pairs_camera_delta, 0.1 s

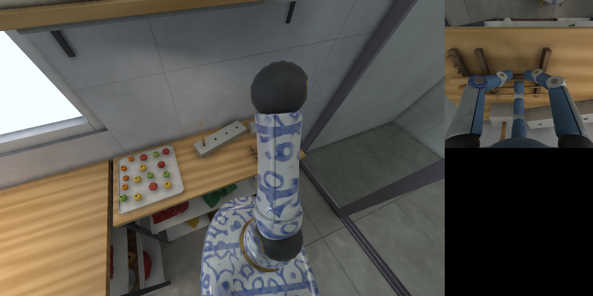R 216 20 804, -8 47 88, -98 -18 1, 14, tips 0 -21 146, 16 9 147, -5 3 145. Base. Camera 698, 0 -58 -81

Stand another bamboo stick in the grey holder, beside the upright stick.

position x=+0 y=-2 z=-4 grip=-14 thumb thumb_x=+0 thumb_y=+1 thumb_z=+0 index index_x=-4 index_y=+0 index_z=-1 middle middle_x=+6 middle_y=-3 middle_z=-3 | base forward=+0 left=+0 turn_left=+0.0
